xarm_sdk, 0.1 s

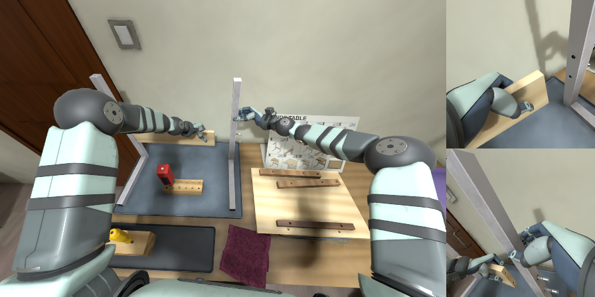R 673 19 314, -7 96 -26, 100 8 1, 19, tips 13 23 104, 18 54 105, 2 55 105, -10 55 102. L 664 153 183, 2 -46 -89, -100 -4 0, 9, tips 12 -22 105, 18 -44 105, 3 -44 105, -11 -44 102. Base. Head 6 48. Camera 160 26 698, 65 6 -76, 10 -100 1
right.set_servo_cartesian([673.2, 19.1, 314.5, 177.2, -75.0, 97.3])
right.set_gripper_position(203)
right.move_thumb(13.0, 22.9, 104.2)
right.move_index(17.8, 54.5, 105.1)
right.move_middle(2.1, 54.9, 104.9)
right.move_ring(-10.1, 55.1, 102.4)
left.set_servo_cartesian([664.4, 153.4, 183.1, -179.9, -27.5, -88.0])
left.set_gripper_position(96)
left.move_thumb(12.3, -21.9, 104.6)
left.move_index(17.5, -43.7, 104.9)
left.move_middle(3.5, -43.6, 105.1)
left.move_ring(-10.8, -44.2, 102.3)
base.move(0.0, 0.0, 0.0)
head.move(5.5, 47.8)

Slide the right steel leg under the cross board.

right.set_servo_cartesian([673.1, 22.2, 318.1, 177.5, -75.0, 97.0])
right.set_gripper_position(48)
right.move_thumb(19.8, 68.8, 74.1)
right.move_index(16.1, 24.6, 90.0)
right.move_middle(3.6, 39.1, 97.9)
right.move_ring(-9.5, 46.5, 99.7)
left.set_servo_cartesian([664.2, 153.3, 183.7, -180.0, -27.9, -87.7])
left.set_gripper_position(0)
left.move_thumb(19.4, -71.0, 72.6)
left.move_index(15.6, -20.6, 90.9)
left.move_middle(5.0, -21.7, 88.4)
left.move_ring(-9.3, -35.6, 97.9)
base.move(-0.1, 0.0, 0.0)
